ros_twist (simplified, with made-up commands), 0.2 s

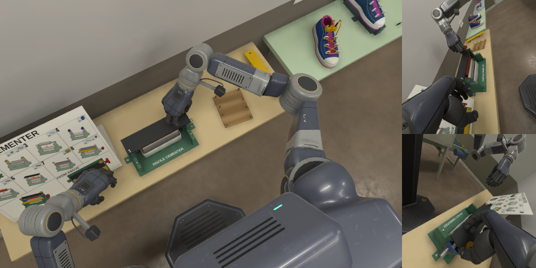R 482 -92 1002, 0 0 -100, -35 94 0, 41, tips 14 17 125, 24 73 126, 6 73 125, -10 40 66, -21 39 59. L 362 221 1040, 0 0 -100, -51 86 0, 34, tips 15 -22 125, 21 -71 126, 4 -71 126, -12 -72 122, -27 -74 109. Base. Camera 140 46 1908, 26 -18 -95, -49 -87 2

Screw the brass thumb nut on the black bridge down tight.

right_twist: {linear: {x: 0.005, y: 0.091, z: 0.002}, angular: {x: 0.00, y: 0.00, z: 0.00}}
right_gripper: {position: 0.036}
right_thumb: {thumb_x: 0.001, thumb_y: 0.007, thumb_z: 0.002}
right_index: {index_x: 0.000, index_y: 0.000, index_z: 0.000}
right_middle: {middle_x: 0.000, middle_y: 0.000, middle_z: 0.000}
right_ring: {ring_x: 0.000, ring_y: 0.000, ring_z: 0.000}
right_little: {little_x: 0.000, little_y: 0.000, little_z: 0.000}
left_twist: {linear: {x: -0.002, y: -0.002, z: 0.001}, angular: {x: 0.00, y: 0.00, z: 0.00}}
left_gripper: {position: 0.034}
left_thumb: {thumb_x: 0.000, thumb_y: 0.000, thumb_z: 0.000}
left_index: {index_x: 0.000, index_y: 0.000, index_z: 0.000}
left_middle: {middle_x: 0.000, middle_y: 0.000, middle_z: 0.000}
left_ring: {ring_x: 0.000, ring_y: 0.000, ring_z: 0.000}
left_little: {little_x: 0.000, little_y: 0.000, little_z: 0.000}
cmd_vel: {linear: {x: 0.000, y: 0.000}, angular: {z: 0.00}}
